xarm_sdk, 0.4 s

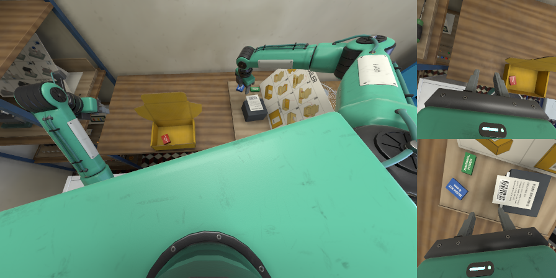R 614 -397 143, 4 -20 -98, -98 -19 0, 54. L 568 305 285, 41 -9 -91, -22 -98 0, 34. Base. Head -18 66. Camera 112 -19 771, 38 -12 -92, -31 -95 0
right.set_servo_cartesian([614.1, -397.1, 143.4, 179.8, -12.0, -79.1])
right.set_gripper_position(417)
left.set_servo_cartesian([567.7, 304.6, 285.3, 180.0, -24.8, -12.4])
left.set_gripper_position(264)
base.move(0.0, 0.0, 0.0)
head.move(-17.8, 66.3)

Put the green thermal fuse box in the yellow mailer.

right.set_servo_cartesian([666.3, -478.6, 122.5, 180.2, -12.1, -94.6])
left.set_servo_cartesian([567.6, 304.9, 285.1, 180.0, -24.8, -12.4])
base.move(0.1, 0.0, 0.0)
